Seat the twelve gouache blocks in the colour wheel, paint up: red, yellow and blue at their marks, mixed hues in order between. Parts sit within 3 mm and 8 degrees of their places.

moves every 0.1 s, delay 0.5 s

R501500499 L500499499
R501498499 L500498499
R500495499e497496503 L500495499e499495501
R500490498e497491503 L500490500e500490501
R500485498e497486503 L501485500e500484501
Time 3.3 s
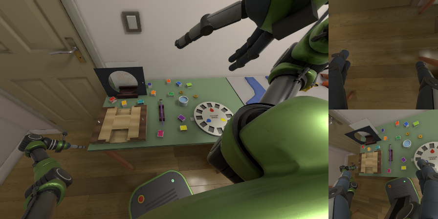C552 R526528309462579548592535515126t500425646i512574647m488574647e609547331 L333700319492595530599511491126t500575645i512426647m488426647e390631255

R501480498e498481503 L501480500e500479501
R501475498e498477503 L501475499e500475500
R501470499e497472502 L500470499e500473500
R500467499e496469502 L500467499e500473500
R500469499e496471503 L500468499e500473500
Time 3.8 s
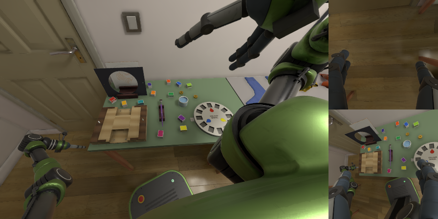C552 R526528309462579548592535515126t500425646i512574647m488574647e609546331 L333700319492595530599511491126t500575645i512426647m488426647e390630255

R500470498e497472503 L500470499e500473500
R501473498e498474502 L500473499e499472501
R501473498e498474502 L500473500e499472501
R501475498e498475503 L500474500e499472501
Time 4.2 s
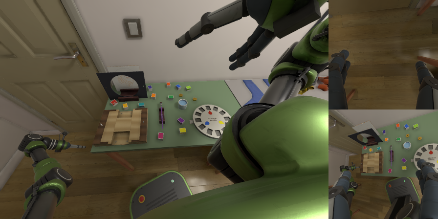C552 R526527309462579548592535515126t500425646i512574647m488574647e609545331 L333700319492595530599511491126t500575645i512426647m488426647e390630255

R500474499e497475503 L501472500e500473501
R500474499e497475503 L501473499e500473500
R500472499e497473503 L501472499e500473500
R501472498e497474503 L500473499e499472500
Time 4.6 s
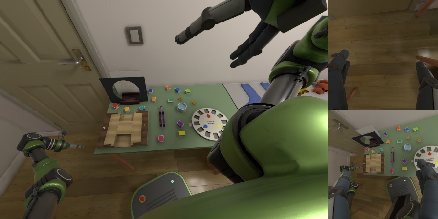C552 R526526309462579548592535515126t500425646i512574647m488574647e609544331 L333699319492595530599511491126t500575645i512426647m488426647e390630255

R501473498e497474503 L500473499e499472501
R501474498e497475503 L500473499e499472501
R501474498e497475503 L500473499e499472501
R500473499e497474503 L500472499e499472501
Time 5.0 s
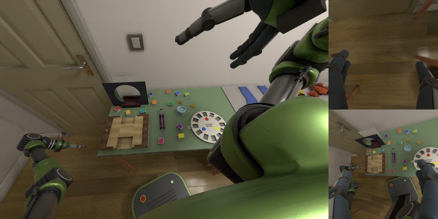C552 R526527309462579548592535515126t500425646i512574647m488574647e608544331 L334699319492595530599511491126t500575645i512426647m488426647e391630255

R500473498e497474503 L500472499e499472501
R500473498e497474503 L500473499e499472501
R501473498e497474503 L501473499e500472501
R501472499e497473503 L501472499e500471501
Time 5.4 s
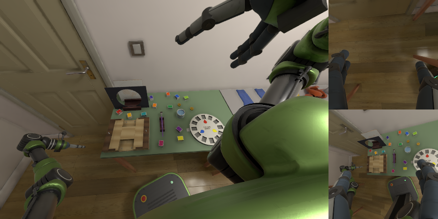C552 R526527309462579548592535515126t500425646i512574647m488574647e609544331 L334699319492595530599511491126t500575645i512426647m488426647e391630255

R501471499e497473503 L501471500e499470501
R501472499e497473503 L500472500e499470501
R501472498e497473503 L500471500e499471501
R500473498e497474503 L500473499e499472501
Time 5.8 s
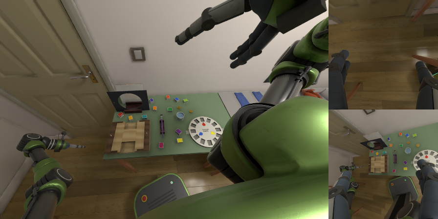C552 R526527309462579548592535515126t500425646i512574647m488574647e609544331 L333699319492595530599511491126t500575645i512426647m488426647e390630255

R500473498e497474503 L500473499e499472501
R500473498e497474503 L501473499e499473500
R501473498e497475503 L500473499e499472501
R501473498e497475503 L501473499e500472501
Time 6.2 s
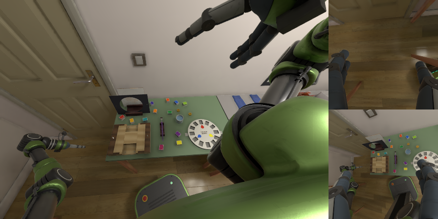C552 R526527309462579548592535515126t500425646i512574647m488574647e609546331 L334699319492595530599511491126t500575645i512426647m488426647e390631255

R501475498e497476504 L500475499e499471501
R501478498e497479504 L500478499e498471501
R501483499e497484505 L500483499e498475501
R501489499 L501488499e499483501
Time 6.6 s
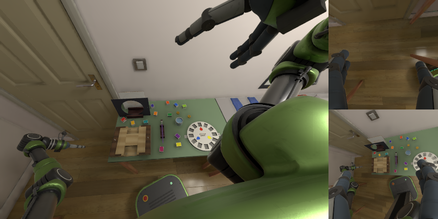C552 R526527309462579548592535515126t500425646i512574647m488574647e609544330 L333699319492595530599511491126t500575645i512426647m488426647e391630255

hold
hold
R500498498
hold
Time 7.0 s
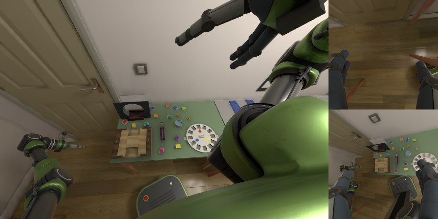C552 R526528309462579548592535515126t500425646i512574647m488574647e609545331 L333700319492595530599511491126t500575645i512426647m488426647e390630255

hold
hold
R506503505494498508500t500501500i500499500m500499500 L504489496501497500500t500498500i500502500m500502500
R512507513487496516500t500510500i500490500m500490500 L509480493503494501500t500490500i500510500m500510500
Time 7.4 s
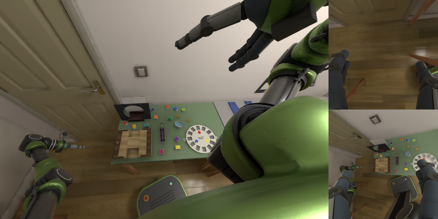C552 R526529309462579548592535515126t500425646i512574647m488574647e609547331 L334701319492595530599511491126t500575645i512426647m488426647e390631255

R518513522479493525500t500512500i500488500m500488500 L519474485505488502500t500488500i500512500m500512500
R522516526475492530500t500511499i500489499m500489499 L530473479508482503500t500489500i500511500m500511500
R524519530471491535500t500510499i500490499m500490499 L540476472510476504500t500489500i500511500m500511500
R524522531468490538500t500511500i500489500m500489500 L546479468512473505500t500489500i500511500m500511500
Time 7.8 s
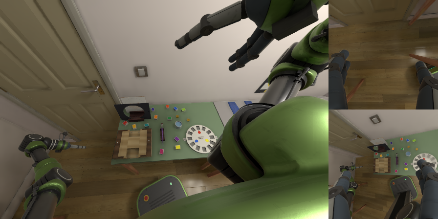C552 R526528309462579548592535515126t500425646i512574647m488574647e609548331 L334700319492595530599511491126t500575645i512426647m488426647e391631255

R525525533466490541500t500512500i500488500m500488500 L550482465512470506500t500489500i500511500m500511500
R524529535465489543500t500512500i500488500m500488500 L551483464512469507500t500489500i500511500m500511500
R524532536464490545500t500512500i500488500m500488500 L550484465511470508500t500489500i500511500m500511500
R524535537464490546500t500502500i500499500m500499500 L548485467510471509500t500489500i500511500m500511500
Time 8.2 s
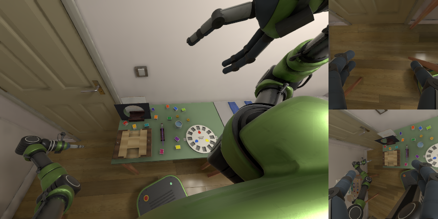C552 R531532315438574526578562510105t500438646i512560647m488560647e607582332 L340693315485593534599514506106t500562646i512439647m488439647e404645244

R524537537463490546500t500510500i500492500m500492500 L540487472509475508500t500489500i500511500m500511500
R523538536463489546500t500505500i500495500m500495500 L531489478507481507500t500496499i500504499m500504499
R522540535463489546500i500495500m500495500 L518493486504488504500t500499500i500501500m500501500
R520542535463490546500t500507499i500495499m500495499 L509497492502494502500t500496499i500503499m500503499
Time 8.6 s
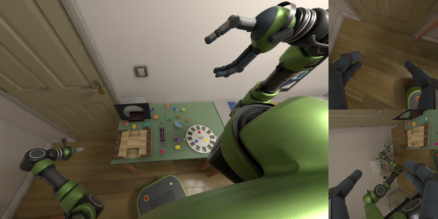C552 R538540326409541494541590487077t500452645i512547647m488547647e591623321 L355687304467587537590518540079t500549646i512453647m488453647e430657227

R520544535463490546500t500501500i500499500m500499500 Lt500486498i500511499m500511499
R521545534464490546500 Lt500499500i500501500m500501500
R522546533464490546500 Lt500501501i500500501m500500501
R522547532464490546500 L500499499
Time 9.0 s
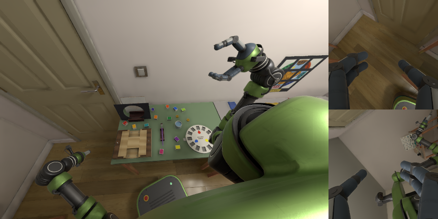C552 R546550338404483477496587451062t500460646i512539647m488539647e568648300 L367683296449580533574520564059t500538645i512463646m488463646e448659214

R522549532464490545500t500499500 Lt500501500
R522550532465489545500
R521550531466489545500
R521551530466490545500
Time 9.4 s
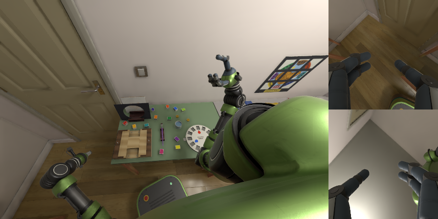C552 R554563350431429485467549420058t500462645i512538646m488538646e551658277 L369682295448579532572520567048t500532645i512467646m488467646e450658213

R519551528467490543500
R518550526469491542500
R517551524470491542500
R516552522470492543500
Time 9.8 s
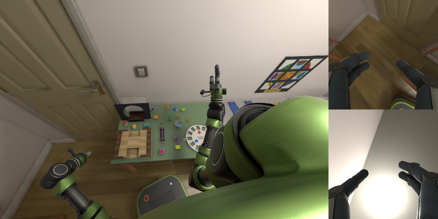C552 R561576360470405510464502407060t500461645i512538647m488538647e544659262 L368682295448579532572520567052t500535645i512465647m488465647e450658213

R514556518469492544500
R512558514469492544500
R508560507469493544500
R505561500470494543500
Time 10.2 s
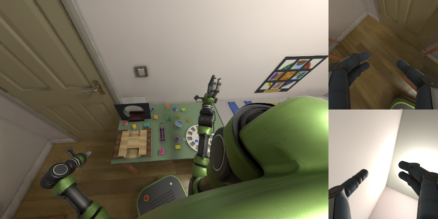C552 R570595372518414548491450414060t500461645i512538647m488538647e542657248 L368682295448579532572520567052t500535645i512465647m488465647e450659213

R502563493470494543500
R500563488470495542500
R499562485470495541500
R497561482471496540500
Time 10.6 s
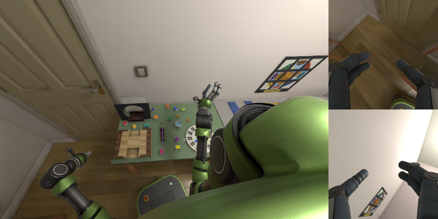C552 R575614379547452574529429436060t500461645i512538647m488538647e542657246 L368682295448579532572520567052t500535645i512465647m488465647e450659213

R497559480472496538500
R496556479473497537500
R496549480475497533500
R497543481477497529500
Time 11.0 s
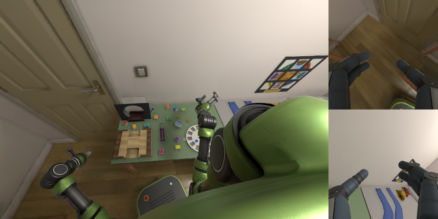C552 R576636378553504585566435462060t500461645i512538647m488538647e541657247 L368682295448579532572520567052t500535645i512465647m488465647e450659213

R498531485483498521500
hold
hold
hold
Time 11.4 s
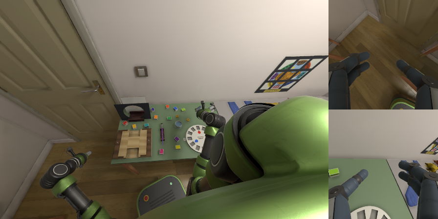C552 R574657371537550578590461482060t500461645i512538647m488538647e540658253 L368682295448579532572520567052t500535645i512465647m488465647e450659213

hold
hold
hold
hold
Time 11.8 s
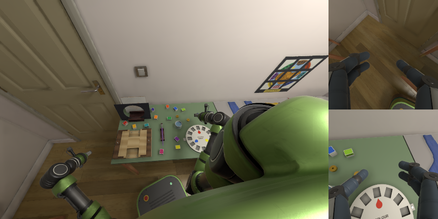C552 R573667367521570568597480489060t500461645i512538647m488538647e541658257 L368682295448579532572520567052t500535645i512465647m488465647e449659213

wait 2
B500500499
B500500492
B500500481
B500500467
R501500498 L501499499 B500500454
B500500442
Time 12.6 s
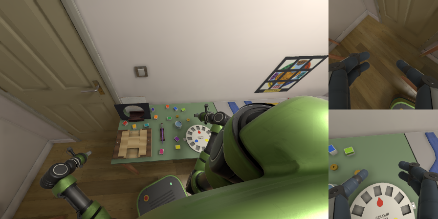C552 R573667367521570568598481489060t500461645i512538647m488538647e541658257 L368682295448579532572520567052t500535645i512465647m488465647e450659213

B500500433
B500500427
B500500422
B500500419
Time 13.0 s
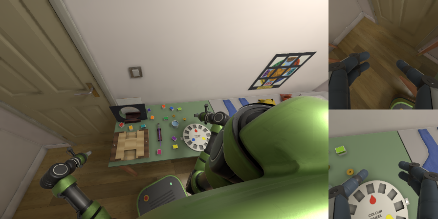C552 R573667367521570568597480489060t500461645i512538647m488538647e541658257 L369682295448579533572520567052t500535645i512465647m488465647e450659213

B500500419
B500500422
B500500427
B500500435
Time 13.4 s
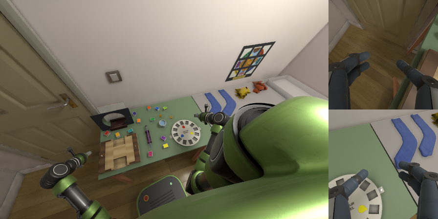C552 R573667366521570568598481489060t500461645i512538647m488538647e541658257 L369682295448579532572520567052t500535645i512465647m488465647e450659213

B500500444
B500500456
B500500468
B500500482
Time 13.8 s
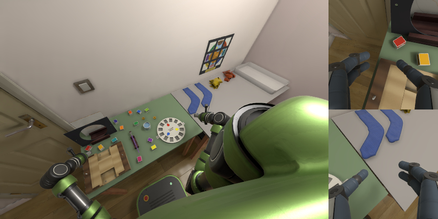C552 R573667366521570568598481490060t500461645i512538647m488538647e540658258 L368682295448579532572520567052t500535645i512465647m488465647e450659212

hold
hold
hold
hold
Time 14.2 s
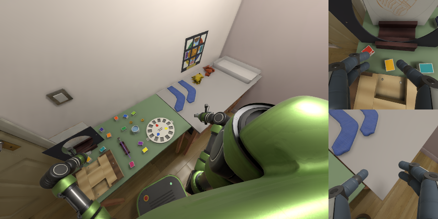C552 R573667366521570568598481490060t500461645i512538647m488538647e541658257 L368682295448579532572521567052t500535645i512465647m488465647e449659213

hold
L499511498
L498522496500499500500
L497532495
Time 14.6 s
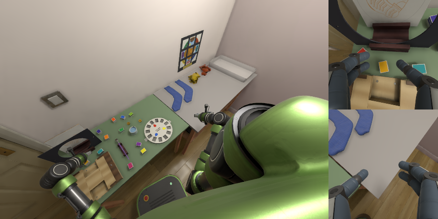C552 R573667366521570568598481489060t500461645i512538647m488538647e541658257 L369682295448579532572520567052t500535645i512465647m488465647e450659213

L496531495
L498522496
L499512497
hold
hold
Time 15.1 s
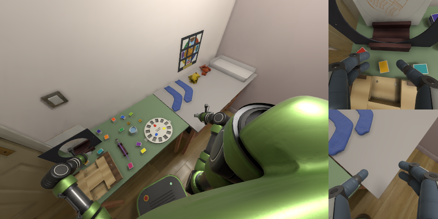C552 R573667366521570568598481489060t500461645i512538647m488538647e541658257 L368686294448579532572520567052t500535645i512465647m488465647e451658212

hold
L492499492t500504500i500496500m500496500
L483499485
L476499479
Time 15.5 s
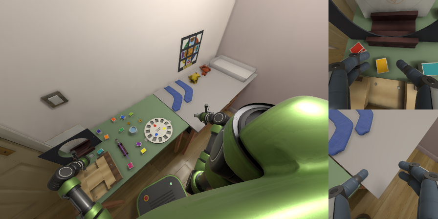C552 R573667366521570568598481489060t500461645i512538647m488538647e541658257 L367694294447579532571520567052t500535645i512465647m488465647e452658212

L476500479
L483500485
hold
L497499497
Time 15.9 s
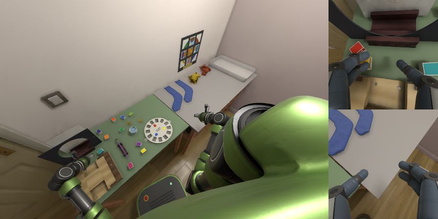C552 R573667366521570568598481489060t500461645i512538647m488538647e541658257 L367694293447579532571520567054t500536645i512465647m488465647e452658212

hold
hold
L498502497500505500500t500492500i500509500m500509500
L496505495500510500500t500488500i500512500m500512500
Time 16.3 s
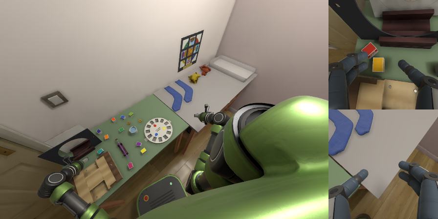C552 R573667366521570568598481489060t500461645i512538647m488538647e541658257 L359694287447579532571520567060t500539645i512462647m488462647e450659214

L496510495500514500500t500488500i500512500m500512500
L497513495500514500500t500488500i500513499m500513499
L498514497500511500500t500499500i500502500m500502500
L499513498t500496499i500504499m500504499
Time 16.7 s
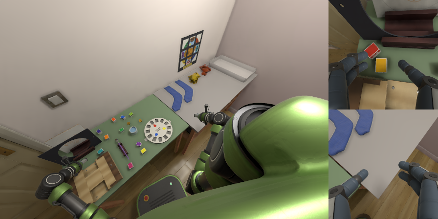C552 R573667366521570568598481489060t500461645i512538647m488538647e541658257 L358694287448579532572520566057t500537645i512463647m488463647e449659214

L500509499t500495500i500505500m500505500
Lt500495500i500505500m500505500
Lt500496500i500505500m500505500
L500500499i500502499m500502499
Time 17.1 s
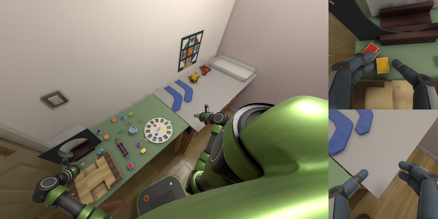C552 R573667366521570568598481489060t500461645i512538647m488538647e541658257 L357698285453579540581521555030t500524645i512477647m488477647e447659216

Lt500495499i500503499m500504499
hold
Li500503500m500505499
Lt500496499
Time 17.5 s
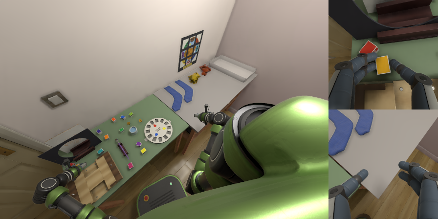C552 R573667366521570568598481489060t500461645i512538647m488538647e541658257 L357700285454579541582521553022t500520645i512482647m488480647e446659216

L501496499m500506499
L501489499
L504479501500501500500
L509470504500503500500t500497499
L520468511500506500500m500505499
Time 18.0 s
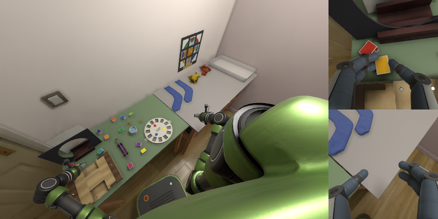C552 R573667366521570568598481489060t500461645i512538647m488538647e541658257 L357700285454579541582520553019t500518645i512484646m488480647e446659216

L534473518500511500500t500498500i500499500m500504499
L548483525500515500500t500499500
L557491530500518500500
L561496533500520500500
